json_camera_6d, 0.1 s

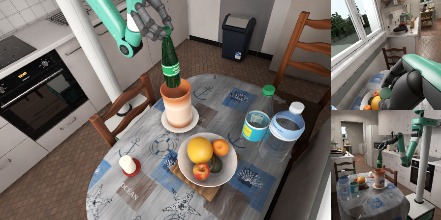R -3 -261 590, 68 70 22, -56 68 -47, 23, tips 21 35 153, 30 79 155, 5 79 154. Camera 748, -15 -64 -75
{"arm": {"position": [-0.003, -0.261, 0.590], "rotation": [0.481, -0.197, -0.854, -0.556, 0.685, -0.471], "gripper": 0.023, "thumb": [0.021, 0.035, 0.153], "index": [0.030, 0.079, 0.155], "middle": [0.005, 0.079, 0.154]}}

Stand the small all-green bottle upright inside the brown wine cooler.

{"arm": {"position": [-0.005, -0.255, 0.597], "rotation": [0.478, -0.193, -0.857, -0.563, 0.682, -0.467], "gripper": 0.008, "thumb": [0.025, 0.060, 0.146], "index": [0.029, 0.062, 0.149], "middle": [0.006, 0.073, 0.152]}}
